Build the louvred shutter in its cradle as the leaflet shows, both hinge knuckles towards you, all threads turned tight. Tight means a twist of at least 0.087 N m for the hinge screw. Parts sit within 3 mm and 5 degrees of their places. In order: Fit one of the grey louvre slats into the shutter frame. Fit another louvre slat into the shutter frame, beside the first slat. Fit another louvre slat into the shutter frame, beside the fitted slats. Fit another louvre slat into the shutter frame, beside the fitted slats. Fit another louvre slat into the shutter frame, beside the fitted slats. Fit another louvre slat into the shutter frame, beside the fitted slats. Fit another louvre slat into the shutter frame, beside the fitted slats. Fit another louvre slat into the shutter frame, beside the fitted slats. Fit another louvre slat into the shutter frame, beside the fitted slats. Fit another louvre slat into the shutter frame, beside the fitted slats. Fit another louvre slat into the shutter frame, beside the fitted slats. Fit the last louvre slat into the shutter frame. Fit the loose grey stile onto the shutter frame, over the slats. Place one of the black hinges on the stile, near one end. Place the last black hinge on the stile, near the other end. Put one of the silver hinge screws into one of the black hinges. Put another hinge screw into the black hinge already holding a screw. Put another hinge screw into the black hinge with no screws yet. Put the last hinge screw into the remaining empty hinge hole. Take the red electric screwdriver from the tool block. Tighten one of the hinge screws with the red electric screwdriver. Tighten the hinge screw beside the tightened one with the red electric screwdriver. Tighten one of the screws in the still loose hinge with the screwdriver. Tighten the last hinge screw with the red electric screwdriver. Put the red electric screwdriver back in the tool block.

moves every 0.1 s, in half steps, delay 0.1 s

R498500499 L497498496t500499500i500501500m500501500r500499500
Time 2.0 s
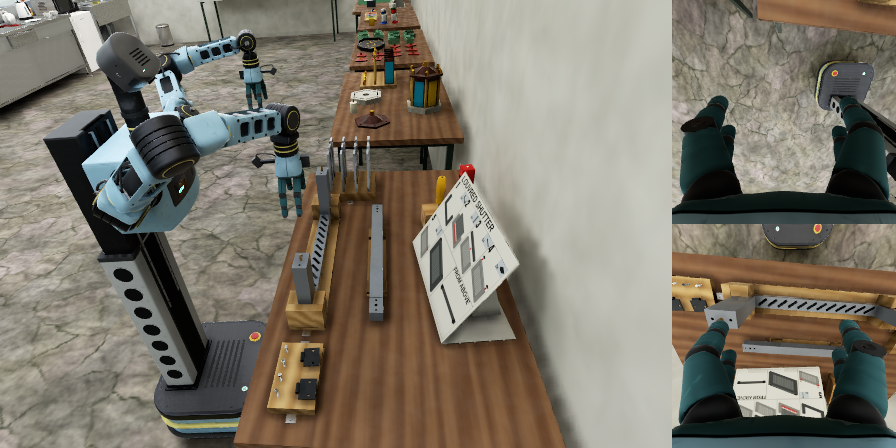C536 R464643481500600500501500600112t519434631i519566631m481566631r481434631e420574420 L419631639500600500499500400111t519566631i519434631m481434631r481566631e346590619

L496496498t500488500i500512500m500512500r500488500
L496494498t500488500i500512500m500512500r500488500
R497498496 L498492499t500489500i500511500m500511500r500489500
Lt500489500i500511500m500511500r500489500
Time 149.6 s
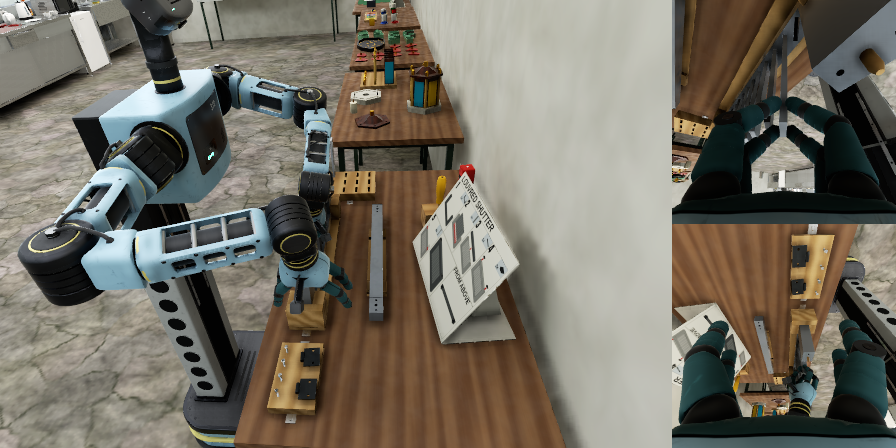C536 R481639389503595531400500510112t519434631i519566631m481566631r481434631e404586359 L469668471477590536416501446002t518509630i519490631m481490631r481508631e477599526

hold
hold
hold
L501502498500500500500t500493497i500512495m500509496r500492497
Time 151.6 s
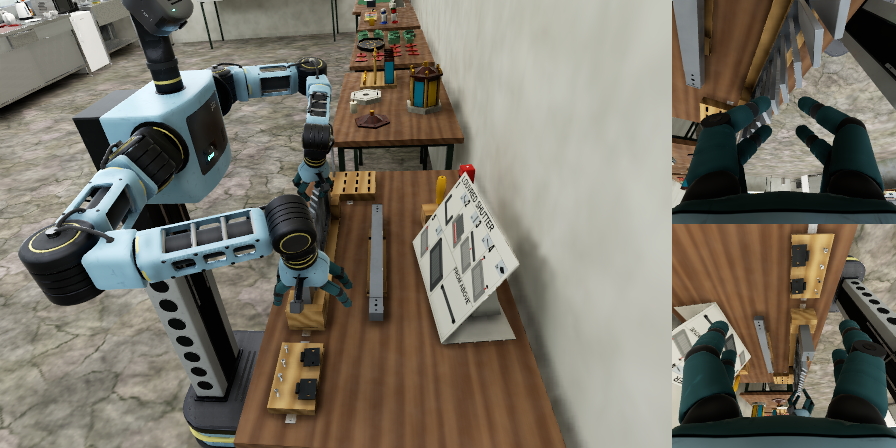C536 R481638389503595531400500510112t519434631i519566631m481566631r481434631e404586359 L474657514485593534408499461027t519522631i519479631m481478631r481522631e476590570

L509502642496518500500
L510502640496518500500
L510502640496516498500
L510500640496516498500
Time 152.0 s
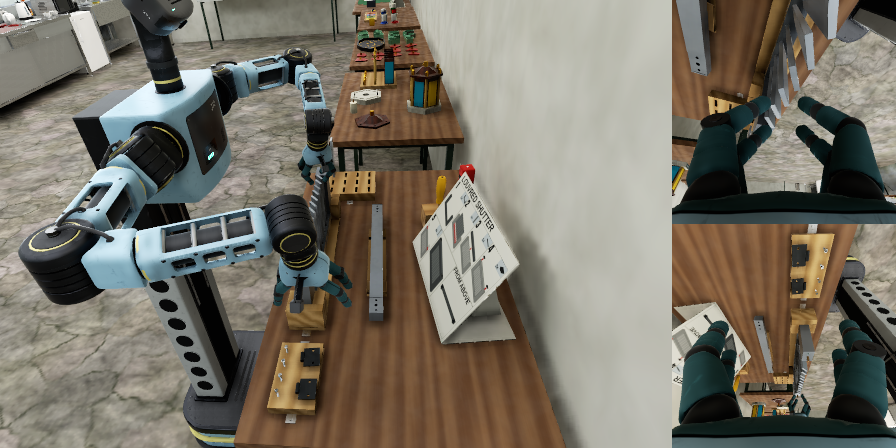C536 R481638389503595531400500510112t519434631i519566631m481566631r481434631e404586359 L476658538488594532404498471027t519522631i519479631m481478631r481522631e463587592

L509500642496516498500
L509502642498518499500
L510502640498518499500
L510502640496518498500
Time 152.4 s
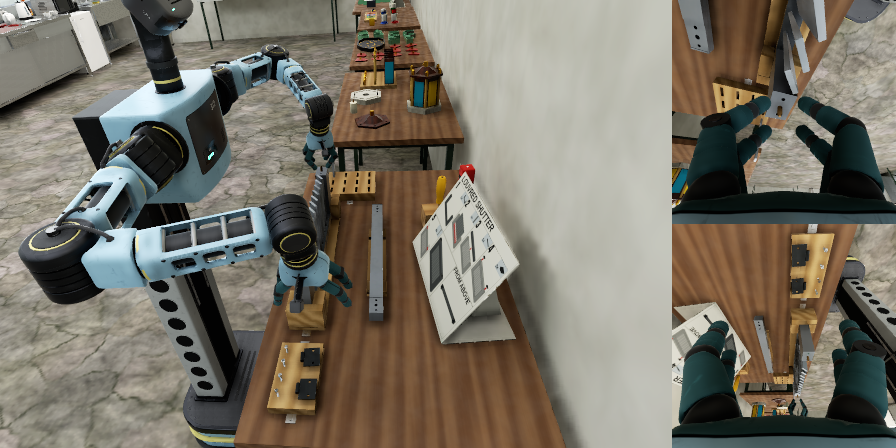C536 R481638389503595531400500510112t519434631i519566631m481566631r481434631e404586359 L479658564493595530402498482027t519522631i519479631m481478631r481522631e437588609

L510502640496516498500
L509502642496516498500
L509502642496516498500
Re500500500 L509500642496518498500e424510506
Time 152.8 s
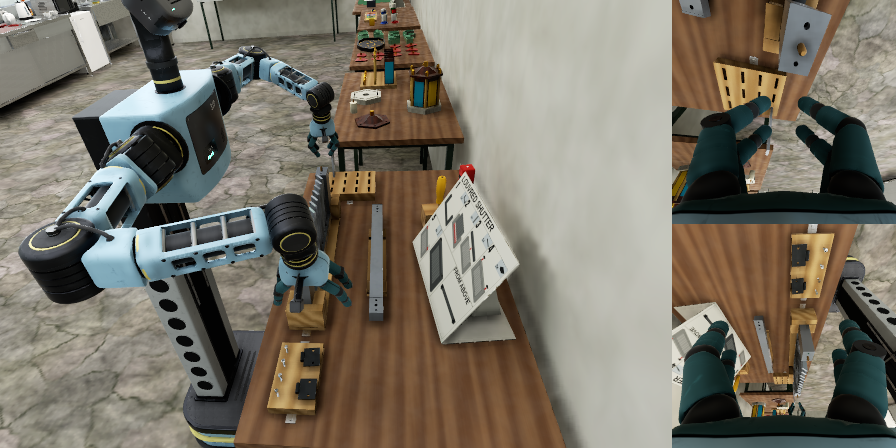C536 R481638389503595531400500510112t519434631i519566631m481566631r481434631e404586359 L481658588496596527400498491027t519522631i519479631m481478631r481522631e419588614

L510502640496518498500
L510502640496518498500
L510504640496516498500
L511514638496516498500
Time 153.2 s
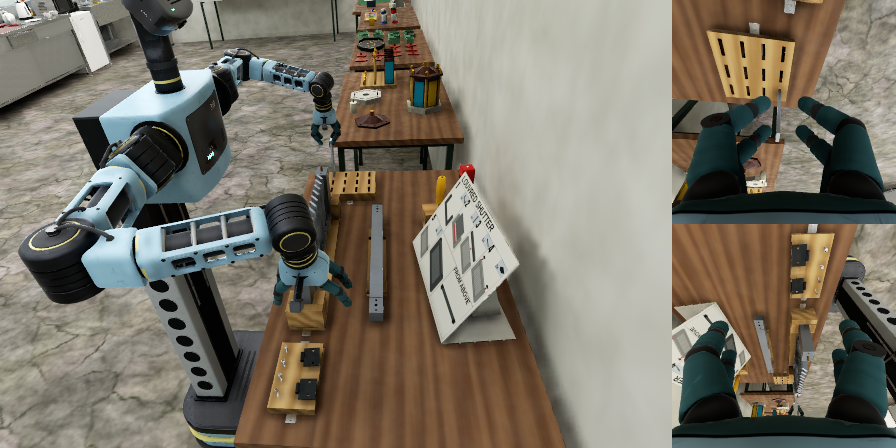C536 R481638389503595531400500510112t519434631i519566631m481566631r481434631e404586359 L483658608499597524400499500027t519522631i519479631m481478631r481522631e411589614

L508528630499514497500
L507542605501510498500
L503548577
L502536543
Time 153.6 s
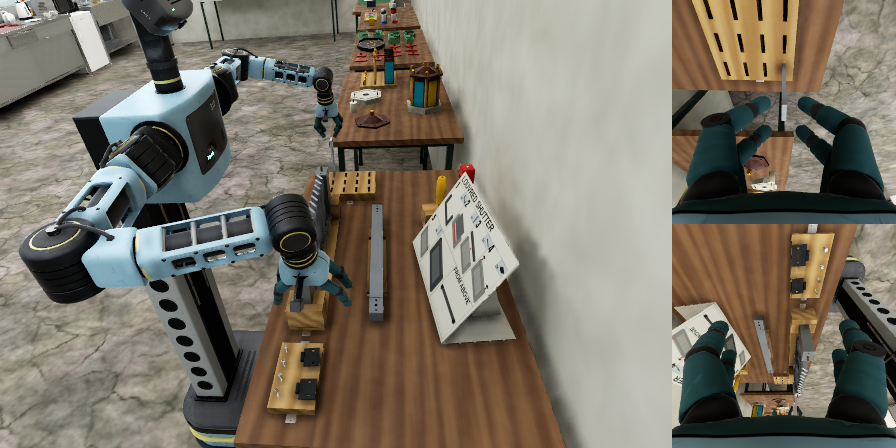C536 R481638389503595531400500510112t519434631i519566631m481566631r481434631e404586359 L485662630502598522400500508027t519522631i519479631m481478631r481522631e410589614

L499518520
hold
hold
hold
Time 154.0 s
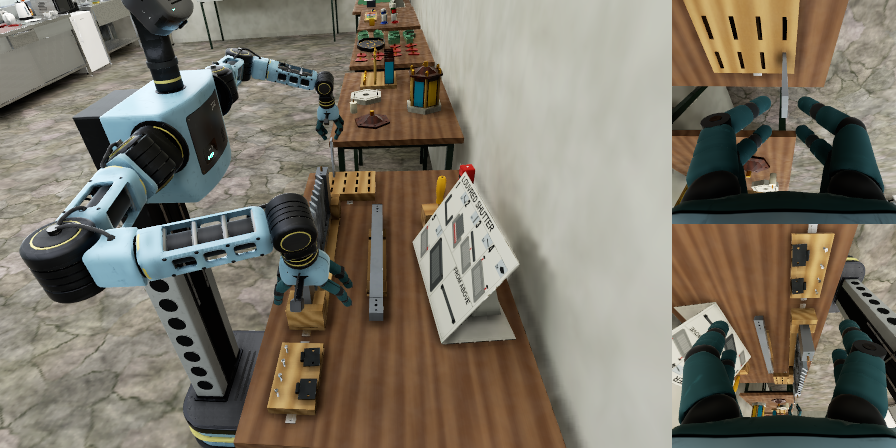C536 R481638389503595531400500510112t519434631i519566631m481566631r481434631e404586359 L486667635502597523400500509027t519522631i519479631m481478631r481522631e412589614

L497500501
hold
L498508499t500495500i500506500m500505500r500495500
L498524499
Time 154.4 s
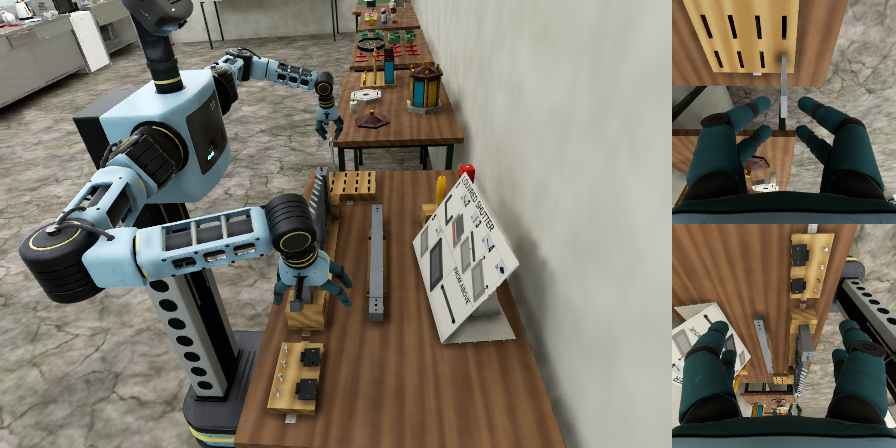C536 R481638389503595531400500510112t519434631i519566631m481566631r481434631e404586359 L486667636502597523400500509027t519522631i519479631m481478631r481522631e412589614

L498534499t500495500i500506500r500495500
L498534499t500495500i500506500m500505500r500495500
L498526499t500495500i500506500m500505500r500495500
L498516499t500495500i500506500m500505500r500495500
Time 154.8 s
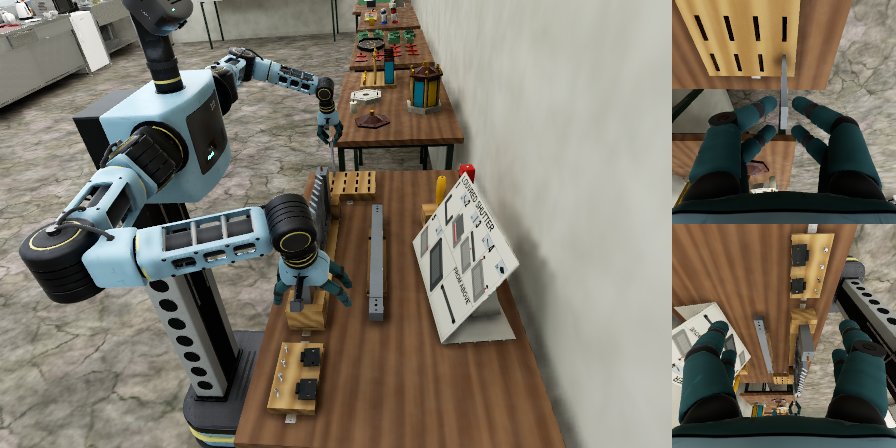C536 R481638389503595531400500510112t519434631i519566631m481566631r481434631e404586359 L486673635502597523400500509012t519515631i519486631m481484631r481516631e414589614

Lt500495500i500506500m500505500r500495500
Lt500495500i500506500m500505500r500495500
L498500499t500501500i500501499m500505500r500495500
Lt500499500i500503499m500501500r500499500
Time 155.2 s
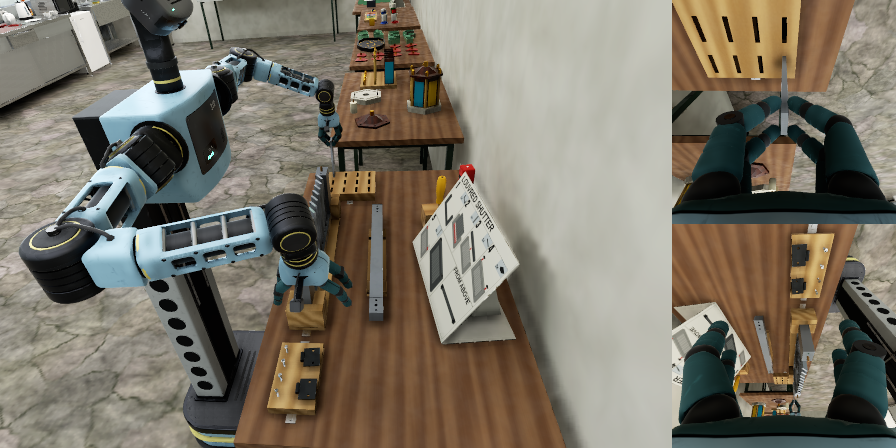C536 R481638389503595531400500510112t519434631i519566631m481566631r481434631e404586359 L486674635502597523400500509004t518511632i519490632m481489631r481511632e415589614

L498484499t500494497i500511495m500507497r500492496
L498452499t500488495i500517492m500514493r500485492e479506499
L499414497t500486493i500521489m500519490r500480489
L501386489r500482491
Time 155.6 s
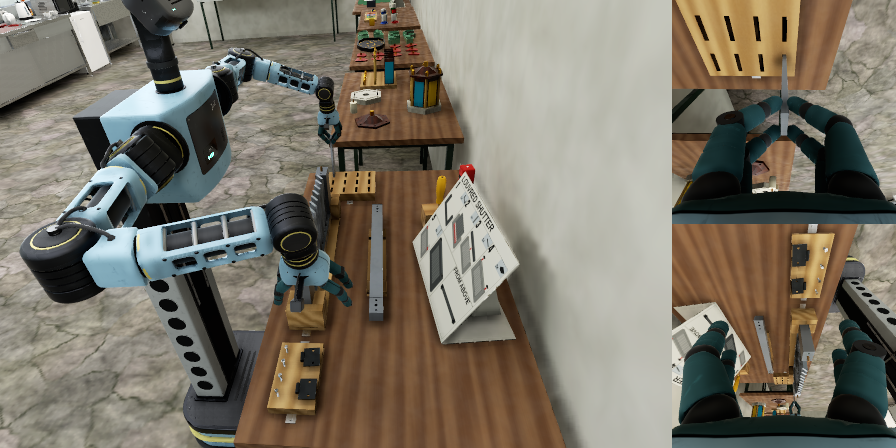C536 R482638389503595531400500510112t519434631i519566631m481566631r481434631e404586359 L486670635502597523400500509002t519510631i519491631m481490631r481509631e414589614

L507388468500496500500t500487494
L517414433500490500500
L529450398500484500500
L538480376500480500500
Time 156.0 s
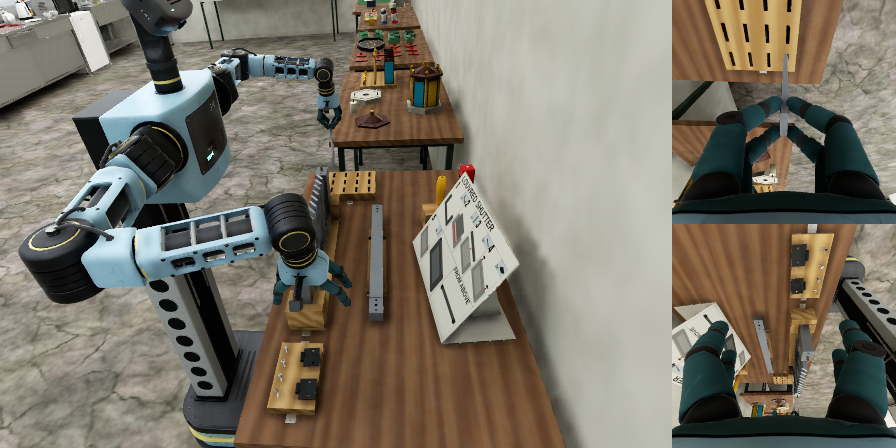C536 R481638389503595531400500510112t519434631i519566631m481566631r481434631e404586359 L487653629502597523400501506002t519510630i519491631m481491631r481509631e410589614

L538498365499476502500
L539506363499476502500
L535508362497476501500
L531508362498476499500
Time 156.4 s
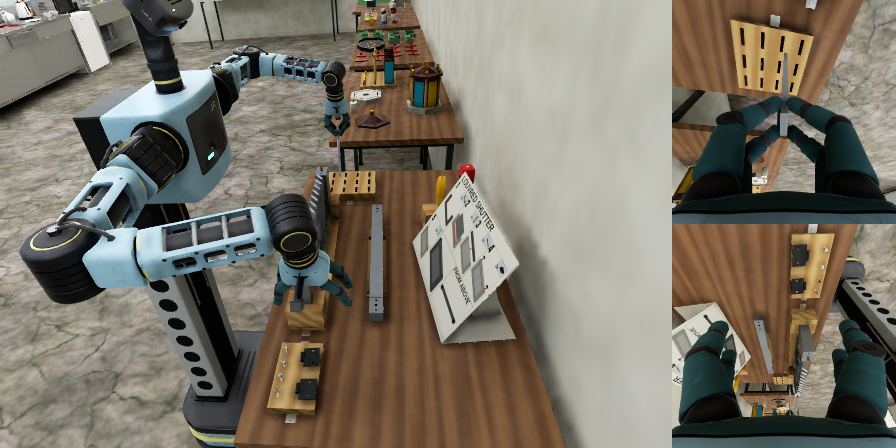C536 R481638389503595531400500510112t519434631i519566631m481566631r481434631e404586359 L494652606498597523400500492002t519510630i519491631m481491631r481509631e420588614

L525508361498476499500e590488479
Re502494501 L514508360498476499500e589486472
L504506358498476499500e586486464
L493506359498474499500e583490462
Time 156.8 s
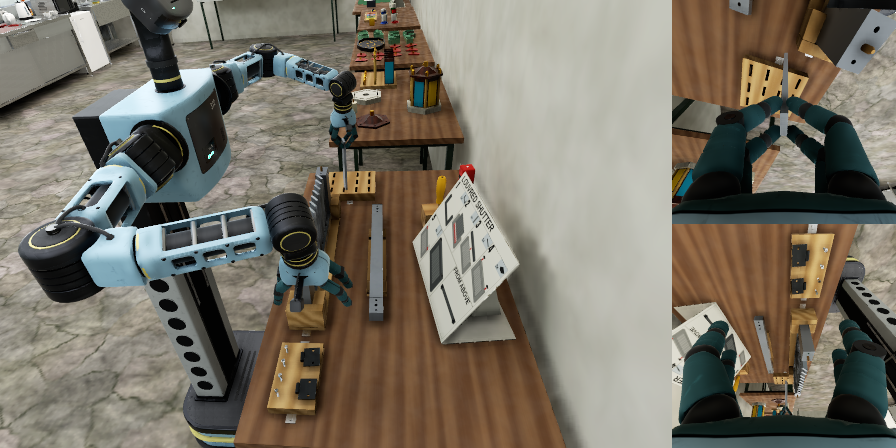C536 R481638389503595531400500510112t519434631i519566631m481566631r481434631e404585359 L499654582495597523402500478002t519510630i519491631m481491631r481509631e435586610

L486506358498474499500
L483506361498476499500
L481506360498476499500
L481506360497476501500
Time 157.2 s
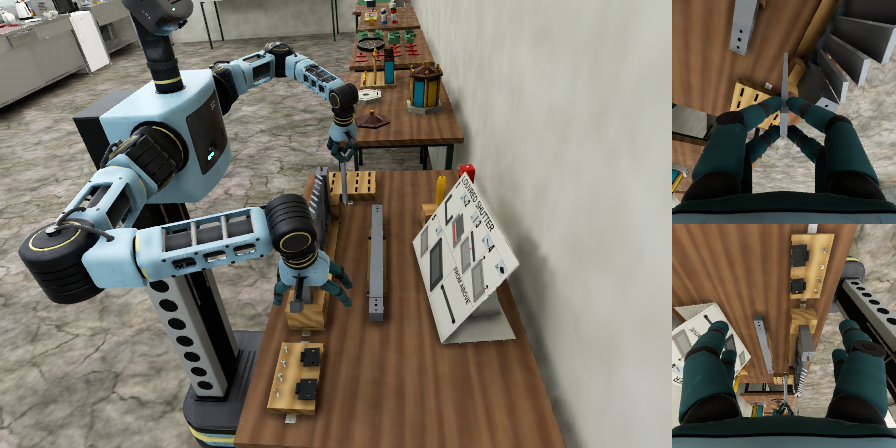C536 R481638389503595531400500510112t519434631i519566631m481566631r481434631e404586359 L497655555492597522407501462002t519510630i519491631m481491631r481509631e453585601

L482506358497476501500e584500423
L482506358497476501500e583502416
L483506361498476499500e577504408
L481506360498476499500e569508402
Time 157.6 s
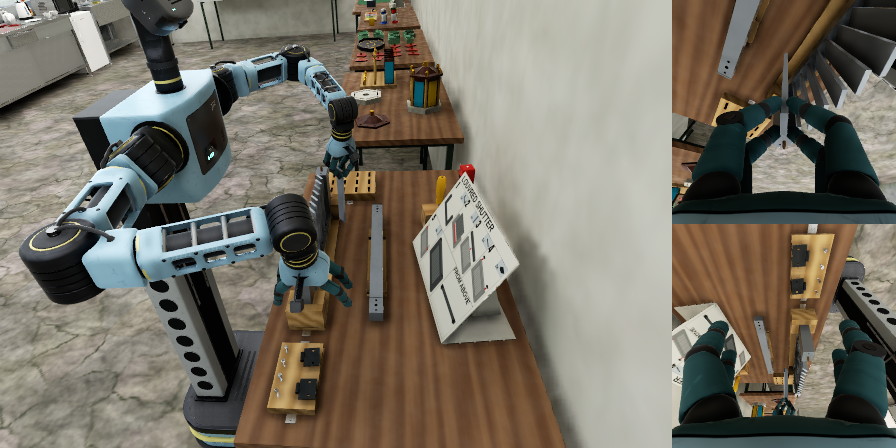C536 R481638389503595531400500510112t519434631i519566631m481566631r481434631e404586359 L494656531489597521414501449002t519510630i519491631m481491631r481509631e467585587

L481508360498476499500e563510397
L481506360498474499500
L481506360498474499500
L481506360497474501500
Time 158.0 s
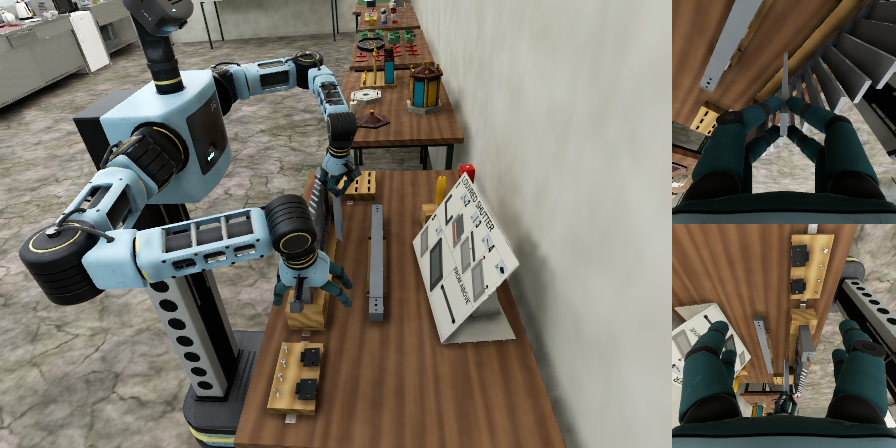C536 R481638389503595531400500510112t519434631i519566631m481566631r481434631e404586359 L491657510486597519421501439002t519510630i519491631m481491631r481509631e475587573

L481506360496476500500
L483506361496476498500e518518375
L483506361496476498500e509512371
L483506361498476499500
